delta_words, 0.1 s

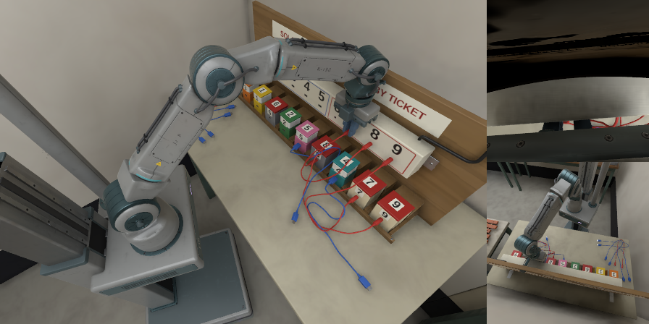R 259 587 529, 5 100 3, 54 0 -84, 11. Base. Camera 784, -8 80 59, 99 10 0

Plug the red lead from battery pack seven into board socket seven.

R up 1 away 1 tipaway 0 open 12 B500500500
